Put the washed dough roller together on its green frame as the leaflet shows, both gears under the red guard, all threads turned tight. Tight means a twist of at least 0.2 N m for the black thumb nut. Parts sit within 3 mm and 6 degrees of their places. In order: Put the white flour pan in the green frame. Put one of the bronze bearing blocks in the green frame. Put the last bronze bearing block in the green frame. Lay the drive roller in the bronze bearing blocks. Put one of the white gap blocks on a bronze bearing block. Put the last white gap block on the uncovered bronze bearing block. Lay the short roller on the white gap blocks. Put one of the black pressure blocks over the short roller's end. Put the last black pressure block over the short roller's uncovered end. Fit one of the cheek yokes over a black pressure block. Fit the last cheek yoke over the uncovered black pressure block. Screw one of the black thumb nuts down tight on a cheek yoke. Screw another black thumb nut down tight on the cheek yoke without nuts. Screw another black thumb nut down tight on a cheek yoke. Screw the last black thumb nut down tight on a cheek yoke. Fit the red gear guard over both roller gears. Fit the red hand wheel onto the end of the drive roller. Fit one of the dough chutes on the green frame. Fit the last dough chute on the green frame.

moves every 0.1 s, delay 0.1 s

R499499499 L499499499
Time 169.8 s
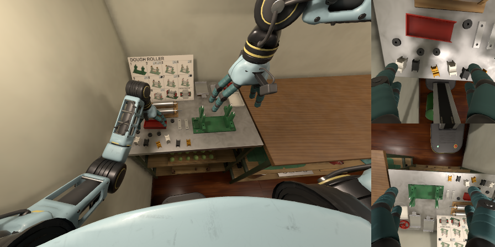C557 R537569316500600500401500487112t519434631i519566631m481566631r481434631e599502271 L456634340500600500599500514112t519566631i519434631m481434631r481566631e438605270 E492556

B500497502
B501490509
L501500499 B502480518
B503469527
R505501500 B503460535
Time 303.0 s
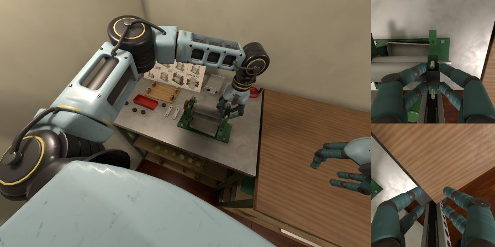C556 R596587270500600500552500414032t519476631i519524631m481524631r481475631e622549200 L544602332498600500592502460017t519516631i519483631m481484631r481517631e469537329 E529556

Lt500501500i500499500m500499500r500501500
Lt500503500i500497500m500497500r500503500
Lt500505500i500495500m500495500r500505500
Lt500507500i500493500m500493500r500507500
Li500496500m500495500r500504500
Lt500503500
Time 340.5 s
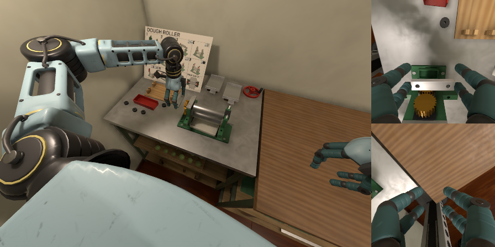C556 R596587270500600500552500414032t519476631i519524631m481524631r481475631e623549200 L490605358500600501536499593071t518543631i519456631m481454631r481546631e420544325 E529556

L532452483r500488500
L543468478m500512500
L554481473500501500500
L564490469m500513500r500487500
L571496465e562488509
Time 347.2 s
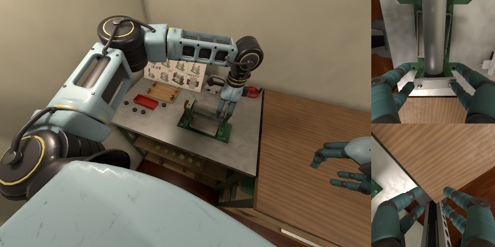C556 R596586271500600500552500414032t519476631i519524631m481524631r481475631e622549201 L540598334500600501538499593077t518547631i519454631m481459632r481541632e464537331 E529556

Lm500501501r500510500
Lm500499500r500510499
Lm500497500r500508499
Lm500496500r500504499
Lm500495499r500501499
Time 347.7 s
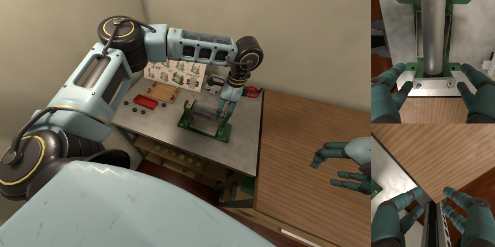C556 R596586270500600500552500414032t519476631i519524631m481524631r481475631e622549201 L540598334500600501538499593090t518553631i519447631m481455633r481552632e464537330 E529556

Lm500494498
Lm500494498
hold
hold
L498488500t500491500i500510500m500509500r500490500
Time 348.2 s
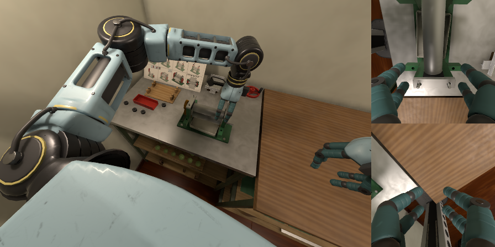C556 R596586270500600500552500414032t519476631i519524631m481524631r481475631e622549200 L540598334500600501537499593090t518553631i519447631m481448631r481554631e464537330 E529556

L496478501t500488500i500512500m500512500r500488500
L488475504500503500500t500488500i500512500m500512500r500488500
L476479508499506500500t500488500i500512500m500511500r500488500
L459487513498511499500t500488500i500512500m500512500r500488500
L443494518498515499500t500488500i500512500m500512500r500488500
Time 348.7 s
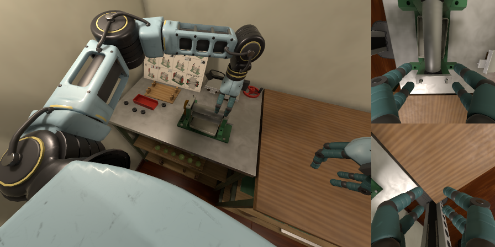C556 R596586270500600500552500414032t519476631i519524631m481524631r481475631e622549201 L537592335500600501540499592064t518540631i519459631m481460631r481541631e460534330 E529556

L430498522498519499500t500490500i500512500m500512500r500488500
L421499524498522499500t500497499i500505499m500504499r500495499
L417500525498524500500t500492498i500511498m500511498r500489498
L416502525498524500500t500498500i500503500m500503500r500497500
L418508524498523500500t500493499i500509498m500510498r500491498e436513479
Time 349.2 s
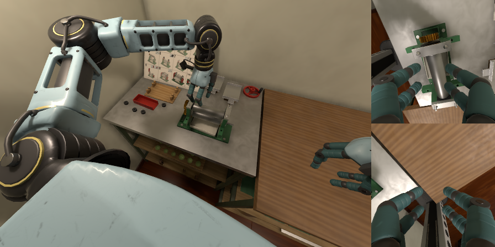C556 R596586270500600500551500414032t519476631i519524631m481524631r481475631e622549200 L515591342502600499558500581039t518527631i519472631m481472631r481528631e435537330 E529556

L419515524498523500500t500500501i500502500m500502500r500498500
L421522524498523500500t500501501i500498501m500498501r500501501
L421527523498522500500t500503501
L421530523498522500500r500503501
L421531523498522500500
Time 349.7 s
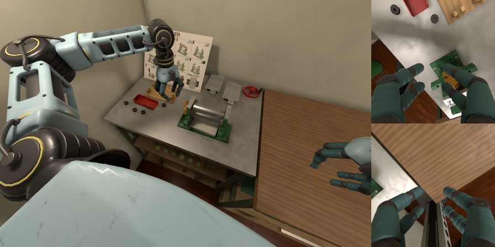C556 R596586270500600500552500414032t519476631i519524631m481524631r481475631e623549200 L481596353503600495583501556032t518524631i519476631m481477631r481523631e411544320 E529556

L420532524498523500500
L420532524498523500500
L420532524498522500500
L421532523499522500500
L421532523499522500500
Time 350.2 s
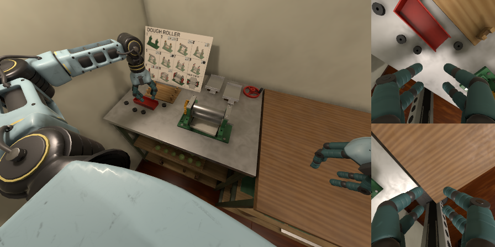C556 R596586270500600500552500414032t519476631i519524631m481524631r481475631e623549200 L453608362502600491595501531034t518525631i519475631m481475631r481525631e399550310 E529556

L422531523499522500500
L426529522499521500500
L434525520499519500500
L447520515500515501500
L461515511500511501500
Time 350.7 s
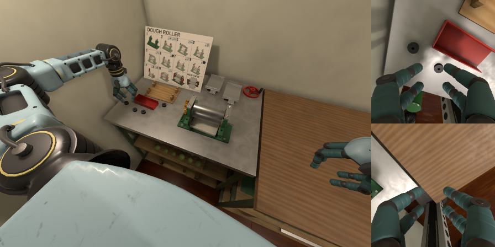C556 R597586270500600500552500414032t519476631i519524631m481524631r481475631e623549201 L423620371501599488600500503034t518525631i519475631m481475631r481525631e397552307 E529556

L477509506501507501500
hold
L496501500
hold
hold
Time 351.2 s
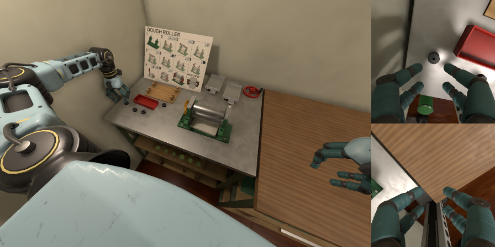C556 R597586270500600500552500414032t519476631i519524631m481524631r481475631e623549200 L410625375499599488600500490034t518525631i519475631m481475631r481525631e398553308 E529556

hold
hold
hold
L502499498
hold
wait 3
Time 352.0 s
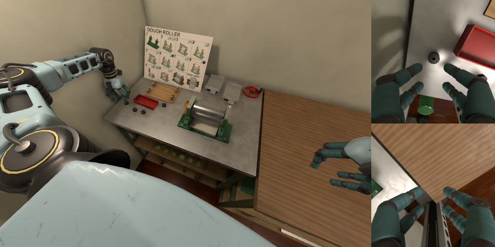C556 R597586270500600500552500414032t519476631i519524631m481524631r481475631e623549201 L411625375498599488599500490034t518525631i519475631m481475631r481525631e398553308 E529556

L501506498
L501513498
L501520497
L501523498
L500521498
L500518499
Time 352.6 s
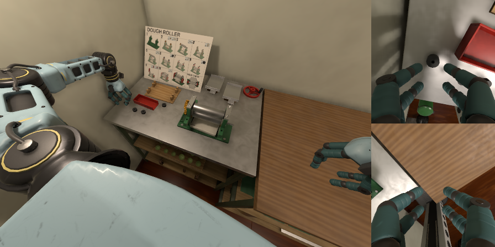C556 R597586270500600500552500414032t519476631i519524631m481524631r481475631e623549201 L411629375498599488599500490034t518525631i519475631m481475631r481525631e399553309 E529556

L500511498
hold
hold
L500500499
hold
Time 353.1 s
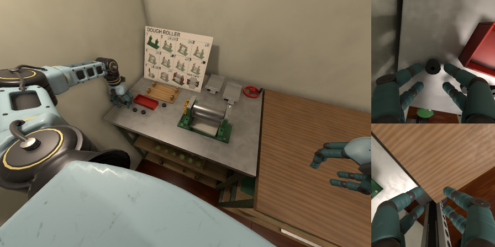C556 R596586270500600500552500414032t519476631i519524631m481524631r481475631e623549200 L411635374498599488599500490034t518525631i519475631m481475631r481525631e400554310 E529556

hold
Lt500495500i500505500m500506500r500495500
hold
Lt500495500i500505500r500495500
Lt500495500i500505500m500505500r500495500
Lt500499500i500501500m500502500r500499500
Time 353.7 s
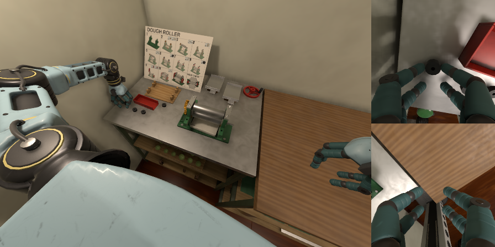C556 R596586270500600500552500414032t519476631i519524631m481524631r481475631e623549200 L411635375498599488599500490024t518520631i519479631m481480631r481520631e400554310 E529556

Lt500494498i500510497m500510497r500491497
Lt500489496i500518493m500517493r500484494
Lt500485494i500523490m500521490r500479491
Lr500485493
Lt500484494i500523490m500511495r500489495
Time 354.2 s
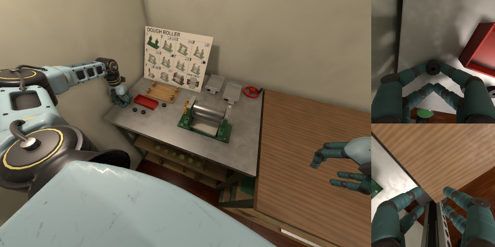C556 R597586270500600500552500414032t519476631i519524631m481524631r481475631e623549200 L411635375498599488599500490019t518517630i519482630m481495626r481507627e400554310 E529556

hold
hold
L501488499t500486494m500510495
L503477498500498500500t500486495i500522491m500509496r500491496
L512471496500493499500
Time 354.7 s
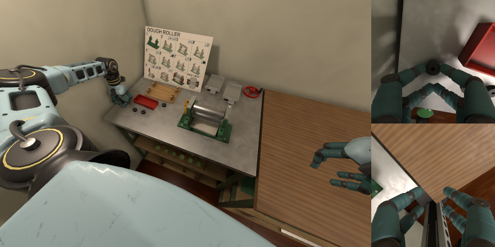C556 R597586270500600500552500414032t519476631i519524631m481524631r481475631e623549200 L411635375498599488599500490018t518517630i519482631m481495627r481507627e400554310 E529556

L525470493500486499500t500487495i500521491m500508496r500492496
L542472489500476500500i500520492m500507496
L557472486499467500500t500488496i500519493m500506497r500493497
L568472483499460500500r500494497
L574471481499456500500t500489496
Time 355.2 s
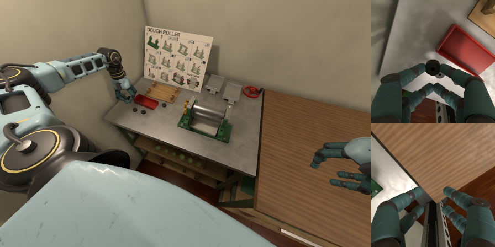C556 R597586271500600500552500414032t519476631i519524631m481524631r481475631e623549201 L425623372502599488598500517019t518517630i519482631m481495627r481507627e397552308 E529556

L577470480500455499500i500518493m500505497
L578470480500454499500t500490497m500505498r500495498
L579470480499454499500m500504498
Re499500501 L579470480499453499500i500517494e519492520
L579470480499454499500r500496498e525491523
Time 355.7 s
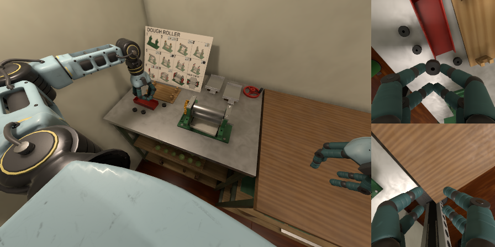C556 R596586270500600500552500414032t519476631i519524631m481524631r481475631e623549201 L452613365508599492575500567019t518517631i519482631m481495627r481507627e400551310 E529556

L579470479499454499500i500516494m500503498e528489525
L579470479500454499500t501491497i500515495m500503499r500497499e535489528
L579470479500454499500m500502499r500498499e539486528
L579471479500454499500i500514495
L579472480500453499500
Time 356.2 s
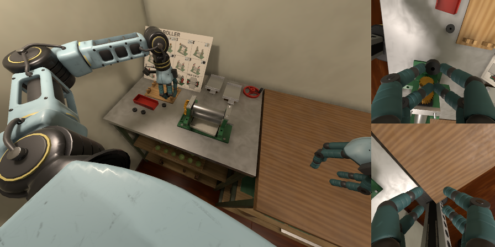C556 R596586270500600500552500414032t519476631i519524631m481524631r481475631e623549201 L483601358511599498521500598019t519517631i519482631m481494627r481507628e411547320 E529556

L579476480500453499500t500492497
L580481480500453499500m500502499
L580487479500453499500
L580491479500453498500i500515495m500503499r500497499
L579493479500453498500t500490497i500516494m500504498r500496498
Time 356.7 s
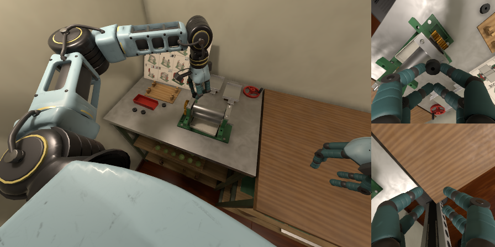C556 R596586270500600500552500414032t519476631i519524631m481524631r481475631e622549201 L518592350509599506452499588019t519517631i519482631m481494627r481508628e434541330 E529556

L576494480500455499500i500517494e578489498
L567496482501460499500e572489492
L556498485501467499500i500516494
L538503490501476499500
L522508494501485498500t500491497i500515494m500503499r500497499
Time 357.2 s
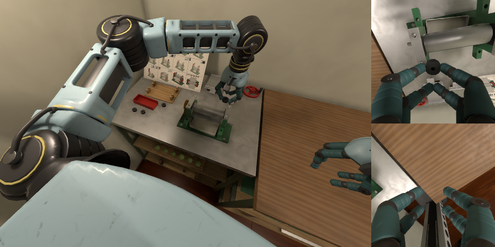C556 R596586270500600500552500414032t519476631i519524631m481524631r481475631e622549201 L545590343505599510413499550019t519517631i519482631m481494627r481507627e463536330 E529556

L509509498
hold
hold
Lt499492497i500514495m500502499r500498499
hold
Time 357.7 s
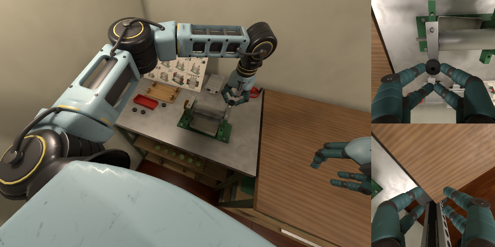C556 R596586270500600500552500414032t519476631i519524631m481524631r481475631e622549201 L549592343505599512409500541019t519517631i519482631m481494627r481507628e470537329 E529556

Li501513495m500501499
Li501514495m500502499
Lt501491497i501515494m500503498r500496498
Lt501490497i500517494m500505498r500495498
L497500500t500489497
